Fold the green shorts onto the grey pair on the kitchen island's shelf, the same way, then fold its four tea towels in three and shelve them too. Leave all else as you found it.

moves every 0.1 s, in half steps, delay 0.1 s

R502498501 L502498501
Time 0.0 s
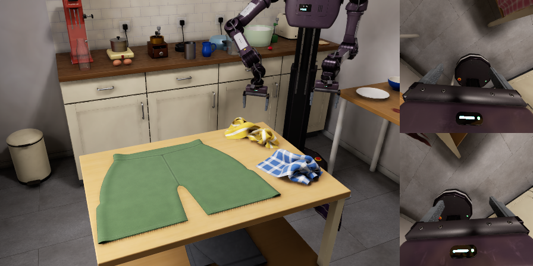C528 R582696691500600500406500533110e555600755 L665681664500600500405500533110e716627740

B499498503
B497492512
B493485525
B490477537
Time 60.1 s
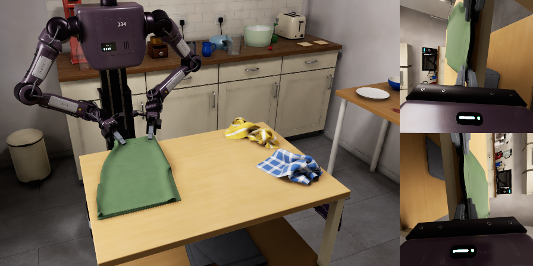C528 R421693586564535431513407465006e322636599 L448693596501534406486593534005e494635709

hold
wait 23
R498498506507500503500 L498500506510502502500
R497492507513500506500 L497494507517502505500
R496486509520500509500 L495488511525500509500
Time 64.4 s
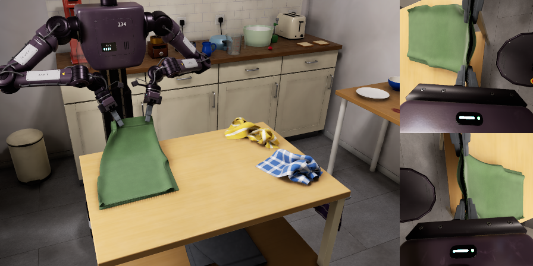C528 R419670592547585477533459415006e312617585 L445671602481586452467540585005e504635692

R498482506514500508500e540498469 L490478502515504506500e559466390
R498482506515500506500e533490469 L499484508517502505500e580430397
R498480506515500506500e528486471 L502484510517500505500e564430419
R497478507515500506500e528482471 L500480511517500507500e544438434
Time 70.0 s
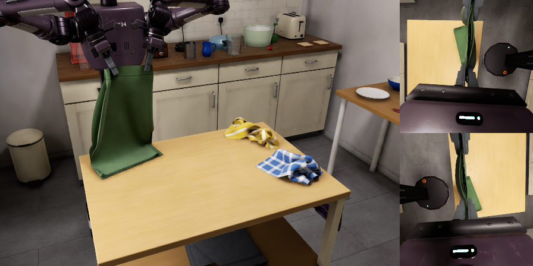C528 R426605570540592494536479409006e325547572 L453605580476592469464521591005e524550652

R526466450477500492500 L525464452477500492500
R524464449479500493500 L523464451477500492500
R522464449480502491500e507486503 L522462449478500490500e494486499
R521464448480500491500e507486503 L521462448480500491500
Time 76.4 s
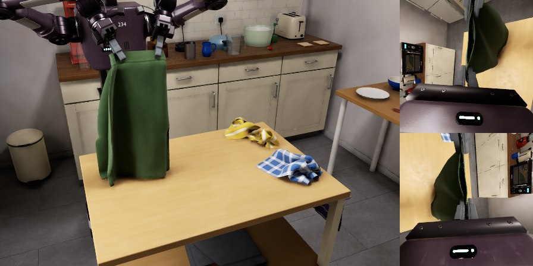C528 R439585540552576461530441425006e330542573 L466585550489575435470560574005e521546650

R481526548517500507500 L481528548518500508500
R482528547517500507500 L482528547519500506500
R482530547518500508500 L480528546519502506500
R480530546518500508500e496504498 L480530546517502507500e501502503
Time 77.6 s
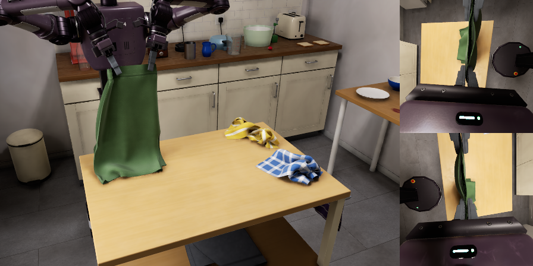C528 R428606567539592492536477409006e327548571 L455606578476591467464523590005e525552652

R482534542517500507500 L482534540517500507500
R483536539517500507500e500510496 L482536540517500505500
R483538539517500507500 L485538539517502505500
R486538537517500507500 L486540537517500507500e503510499
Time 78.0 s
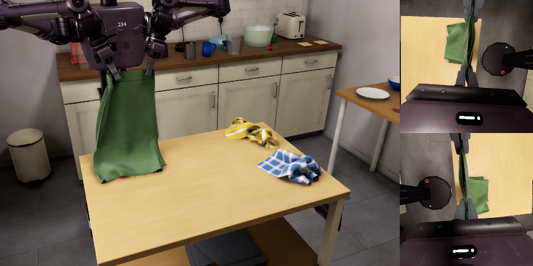C528 R424615577534594506536492407006e326551570 L451615587471594480463508593005e526555652

R486540537517500505500 L487540536517500507500e503514497
R487540536515500505500 L487540536517500507500e503520493
R486540533515500506500 L485542535517500507500
R486540533517500507500 L486540533517500507500
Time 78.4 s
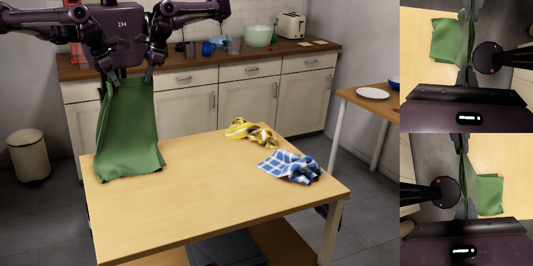C528 R422623583531594516536504407006e326556568 L449623594467594490463496593005e527559651

R486540533517498507500 L486538531517500507500
R489532526514500504500 L491532526514500504500
R494522519510500502500 L493524521510500502500
R495510511
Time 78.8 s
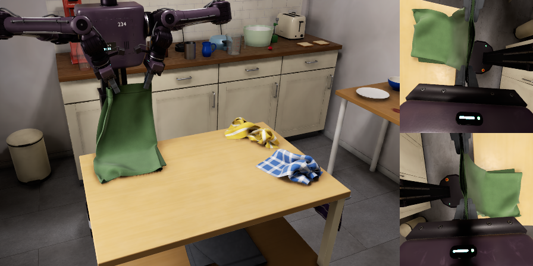C528 R419632589526593527536516408006e327560566 L447632600463593501463484592005e527563650

hold
R498498504 L499498502
hold
L499500502502500501500
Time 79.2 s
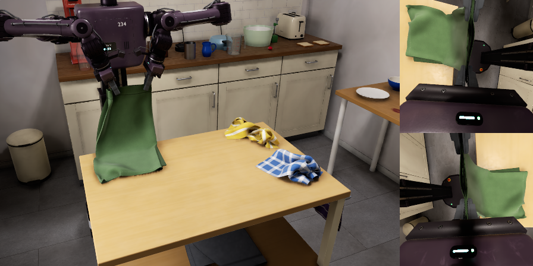C528 R419632590526593527536517408006e327561566 L446632600463593502463484592005e527563650

hold
R500498500
R500498500
L498498504
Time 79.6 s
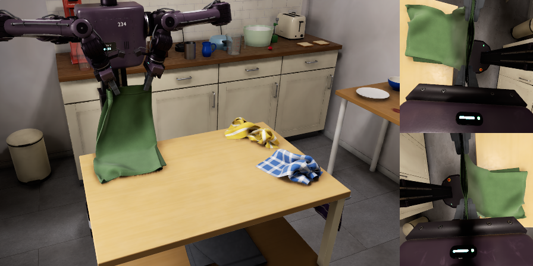C528 R419632589526593527536517408006e327560566 L446633600462593502463483591005e527563649

hold
hold
hold
R501508492502500501500 L501506492
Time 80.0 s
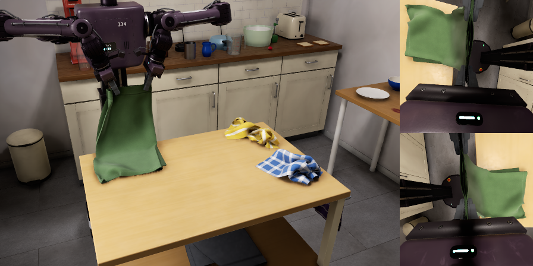C528 R419633589526593527536517408006e327560566 L447633600462593502463483591005e527563649

R506516481 L506516481502500501500
R511526470504500502500 L511526470506500502500
R514532463506500502500 L514532463506500502500
R513536460506500502500 L514536458504500502500
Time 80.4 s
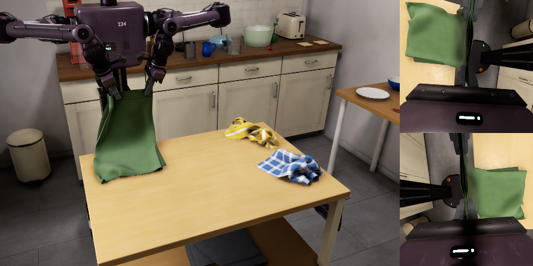C528 R422638583525592530536520409006e330563564 L449638594461592505464480591005e526565645

R513536460506500502500e529508489 L515536461504500502500e488506473
R515534461506500502500 L515534461506500502500
R515532461504500502500 L515534461506500502500
R513536460504502502500 L515536461506500502500
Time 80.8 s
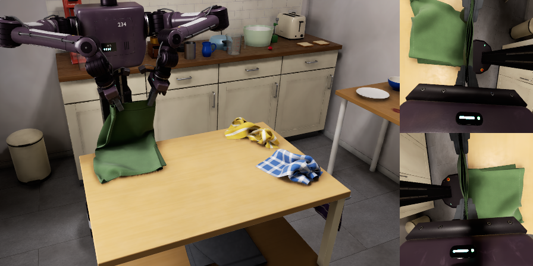C528 R426647572523591534536525410006e337565562 L453647583459591509465475590005e523567638

R513536460504502502500 L516536459504500502500
R515536461506500502500 L513536460504500502500
R514536463506500502500 L512536462506500502500
R514538463504500502500 L514538463506500502500
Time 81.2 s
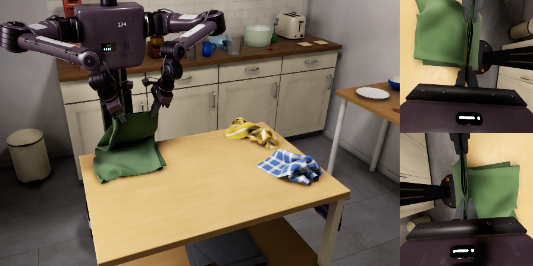C528 R429655564522590538535529411006e345569560 L456655575458590513465471589005e518570631

R514540463504500502500 L514538463504500502500
R514540463504500502500 L515540465504500502500
R513540464504500502500 L513540466504500502500
R513540466504500502500 L513542466504500502500
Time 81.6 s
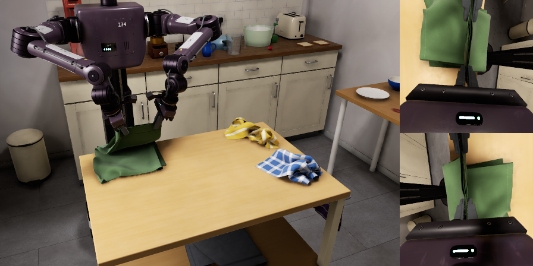C528 R432664555520589541535533412006e354573559 L459664566457589516466468588005e512575623

R513542466504500502500 L513542466504500502500
R513542466504500502500 L513542466504500502500
R513542466504502502500 L513542466504500502500
R513542466504502502500 L513542466506498502500
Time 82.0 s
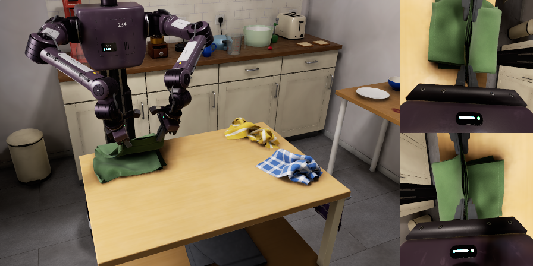C528 R435674547519588544534536413006e367579560 L463674558455587519467464587005e502580615

R513542466504500502500 L514544467506498501500
R513542466504500502500e592542534 L514542469504500500500e410538456
R512540468504500502500e591552542 L512540468504500502500e404546465
R509530474502500501500 L509530474e416554478
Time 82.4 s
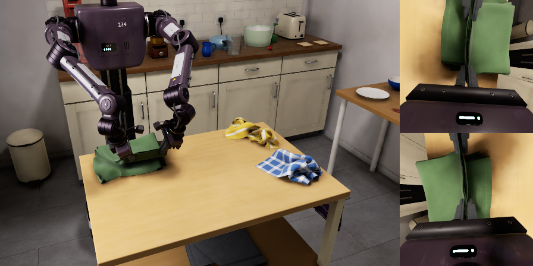C528 R438684539518586548534540415006e385588567 L466684550454586523467459585005e484588606

R507520483 L505518483500500500500
R502508494499500502500 L502508496
hold
L499498506
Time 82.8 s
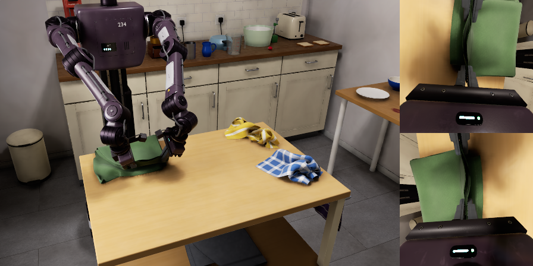C528 R440687536517586548534541415006e391594571 L467687547454586523467460585005e478593605

hold
hold
hold
R495496507
R492496508 L496496509
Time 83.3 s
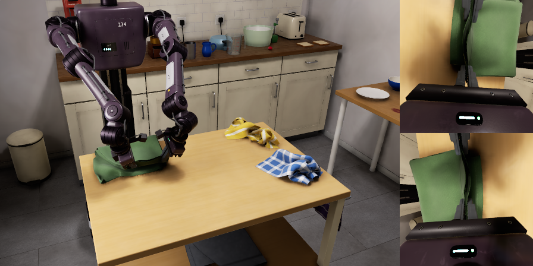C528 R440687536517586548534541415006e390594571 L467687547454586523467459585005e478594605

hold
hold
R497492503501500498509 L502492505502500501510
R496486500 L505486504
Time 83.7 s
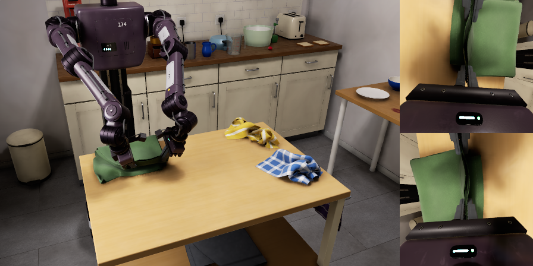C528 R440687536517586548534541415006e390593570 L467687547454586523467459585005e478593605

L502488505
R495492502498502499530 L501490507498498499524
R489474500491502496500 L508476508491498496500
R481456498483502493510 L514458513485498494509
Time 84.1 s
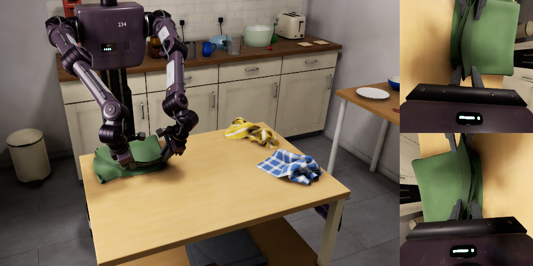C528 R439685535518586547533540414035e386589568 L468685547454586522466460585036e482590605

R474456509482500492500 L507458525482500492500
R469464521479498493500e386480466 L495464533478502490500e609484556
R466470529475498491500e376498479 L489466535476502490500e595500568
R460472531472498490500e375508491 L485472539474502489500e581508570
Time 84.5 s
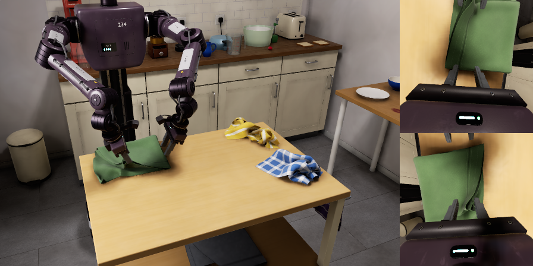C528 R434676537524591533535523409038e359583560 L469676551460591508464476590038e506584618

R457474534470500489495 L482474542470500489495e574508576
R454472536471500487500 L478472545468500488500e562504573
R454476541471498487492 L477476549468500488492
R456484542471498487500 L476484546470502489500
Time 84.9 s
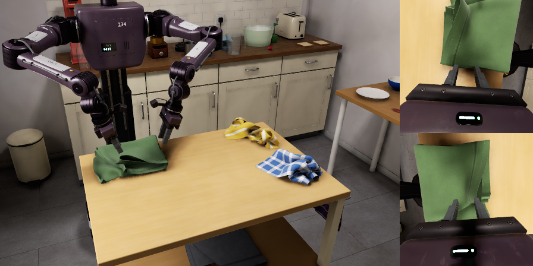C528 R424670544532594511536498407038e332582563 L465670560469594486463501593038e521585635

R460496537470500489484 L475496542471502487486
R466508533469502491500 L473508536471500485500
R469518530468502493491 L472516534471498485492
R472526529468502493500 L471526531470498483500
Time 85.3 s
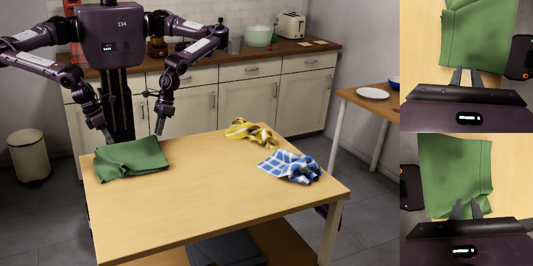C528 R416670551540591488535473410015e316584570 L459670568479591465465526590015e526588644

R474532530468502493494 L472532529470498483494
R474534530466502494500 L470534528472498484500e494528499
R475530526469502495495 L474530526474496484495
R480524522477502497500 L479522519480498487500
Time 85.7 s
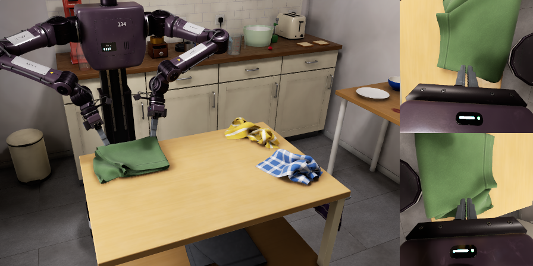C528 R410677557543583466532450419000e307590576 L453677575491584446468549581000e525594645

R487514514485502495500 L488514512486498492500
R495506507493500497500 L495506507
hold
L501500503
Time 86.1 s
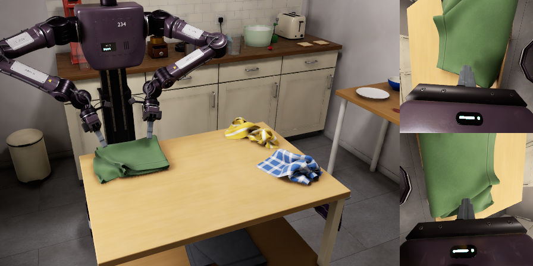C528 R407680560545579458530442424000e305592579 L451680577496579439470557576000e524596645

hold
hold
hold
hold
R504498502 L501500498
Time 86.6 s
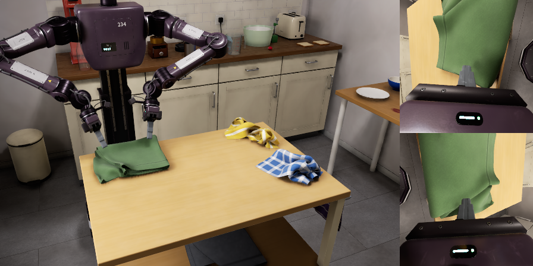C528 R407680560545579458530443424000e305592579 L451680577496579439470557576000e524596645

hold
R502500501
hold
hold
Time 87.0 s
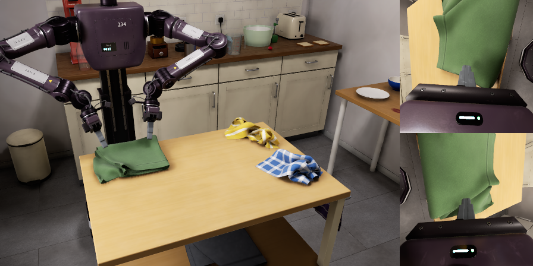C528 R408680559545579458530442424000e305592578 L451680576496579439470557576000e524596645

R501500503 L501500503
R503514503 L502514501
R506528502 L500528500
R507532503e521514487 L500534500
R507530503e521512487 L501532503
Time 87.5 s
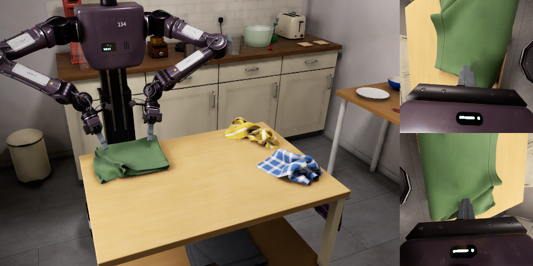C528 R409685559545579458530443424000e308594577 L451686576496579439470557576000e523598644

R505518504e515508491 L501518503
hold
hold
L499498502
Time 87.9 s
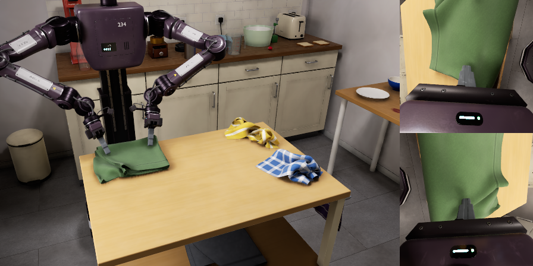C528 R410688560545579458530443424000e310595576 L451688576496579439470557576000e523599643

hold
R499500502
L499500502
R499502502 L499502502
R499502502
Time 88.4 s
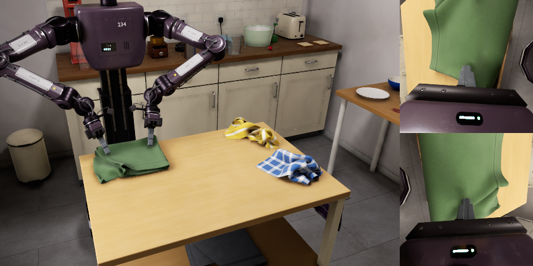C528 R410688560545579458530442424000e310595576 L451688576496579439470557576000e523599643

R499502502
R499502502 L501500503
R501504503
L501502503
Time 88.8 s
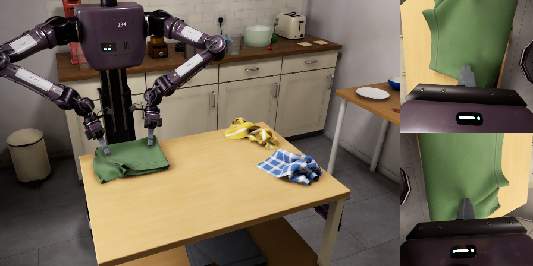C528 R410689560545579458530443424000e310596576 L451688576496579439470557576000e523599643

R499502502 L499504502
R499502502 L499504502
R498502504 L500502504
R497502507 L499502508
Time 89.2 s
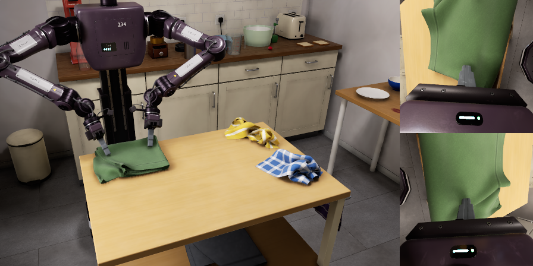C528 R410690560545579458530443424000e310596576 L451689576496579439469557576000e522600643

R494502515 L496502514
R492502523 L493502521
R491502526 L491500526
R490502528 L487500529
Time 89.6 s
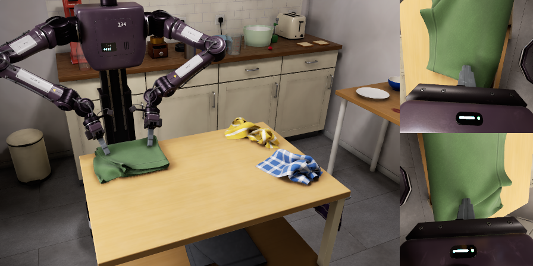C528 R408690564545579458530442424000e309597577 L449690580496579439469557576000e523600644

R490502528 L490500528
R488504528 L491502526
R489504526 L491502526
R492504523 L491500520
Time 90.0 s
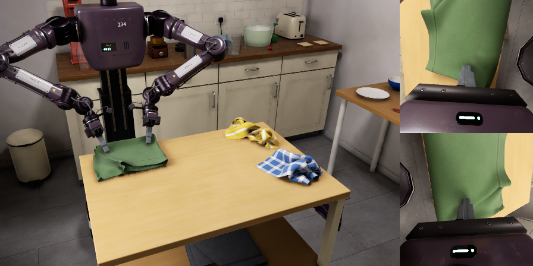C528 R406691568545579458530442424000e307597579 L448690585496579439470557576000e523601645

R495504517 L494502515
hold
R498504506
hold
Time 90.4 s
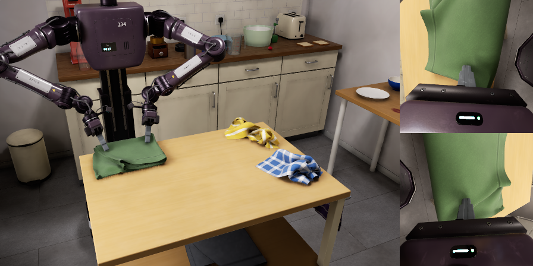C528 R405691571545579458530442424000e307598579 L446690587496579439470557576000e523601645

hold
R498502506 L500500504
R496502509 L498500510
R494504515 L496502514
R493504517 L494502515
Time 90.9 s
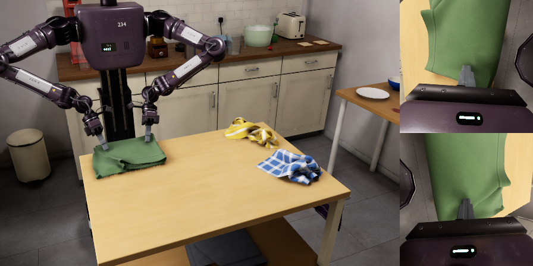C528 R405691572545579458530442424000e306598579 L446690588496579439469557576000e523601645

R494502515 L494500513
R496504509
L500502504
hold
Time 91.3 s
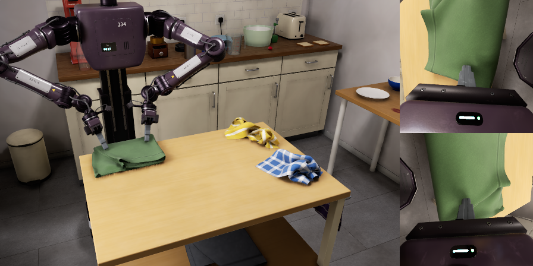C528 R404691573545579458530442424000e306598580 L445691590496579439470557576000e522601644

hold
R497480501496500500500 L501478503494500498500
R498456499488500497512 L503454499487502494512
R502452494481500494500e483506519 L503450493482502492500
R505462489477500492530e490520518 L505462489478500490530e479476449
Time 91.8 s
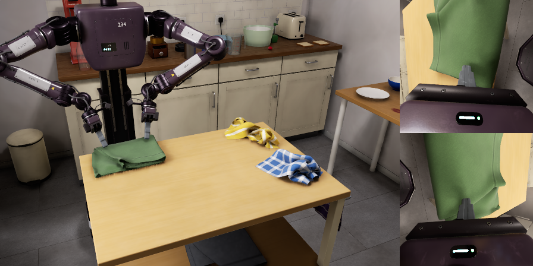C528 R404684573547574452529436429000e303598582 L446683589498574433472564572000e522596641

R505474483478500490500e503524508 L507476483476498490500e464492438
R507484479478500490500e510528502 L510486482478500490500e465528461
R504492486483500495500e510524502 L510490487483500493500e479540489
R503494497 Le490524498
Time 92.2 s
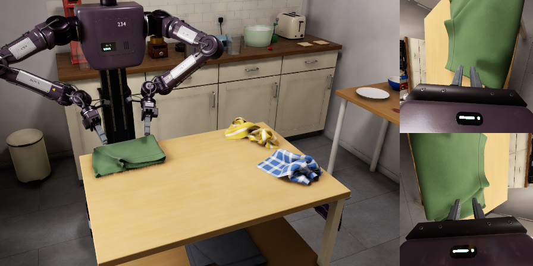C528 R405680569551564442525424439030e304603584 L448679585503564423477576561030e517600634

L502498501
hold
R499500502
hold
